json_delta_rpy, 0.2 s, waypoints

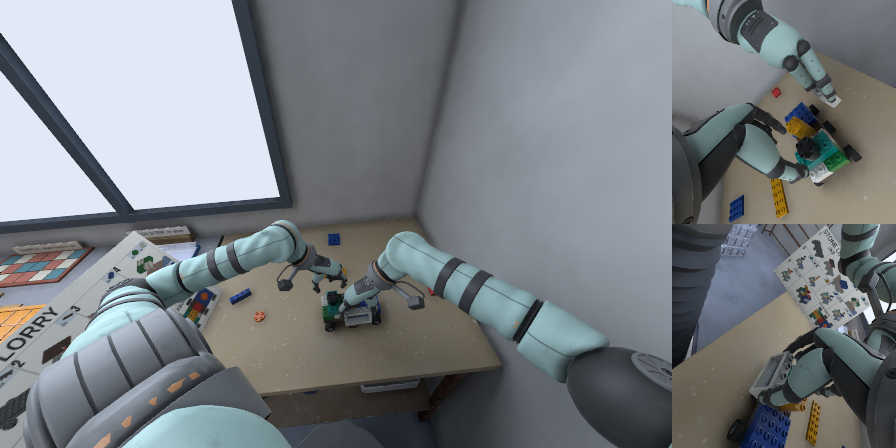R 334 219 126, 1 -1 -100, -72 70 -1, 40, tips 12 3 105, 13 74 105, 5 38 53. L 349 316 129, 0 1 -100, -78 63 1, 35, tips 13 -6 105, 13 -71 105, 5 -36 62. Base. Head 40 35. Camera 104 59 624, 58 52 -63, 64 -77 -5

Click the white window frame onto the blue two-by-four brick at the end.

{"right": {"position": {"x": 10.8, "y": 2.4, "z": 30.7}, "rotation": {"roll": -0.5, "pitch": -0.2, "yaw": 9.0}, "grip": 0.31, "thumb": {"thumb_x": 1.2, "thumb_y": 12.6, "thumb_z": -0.2}, "index": {"index_x": 0.9, "index_y": -12.1, "index_z": -0.2}, "middle": {"middle_x": 0.0, "middle_y": 0.0, "middle_z": -0.1}}, "left": {"position": {"x": -1.8, "y": -5.2, "z": -5.3}, "rotation": {"roll": -0.7, "pitch": 0.1, "yaw": -1.0}, "grip": 0.38, "thumb": {"thumb_x": 0.1, "thumb_y": -2.2, "thumb_z": 0.0}, "index": {"index_x": 0.0, "index_y": 4.7, "index_z": 0.0}, "middle": {"middle_x": 0.0, "middle_y": 0.0, "middle_z": -0.6}}}
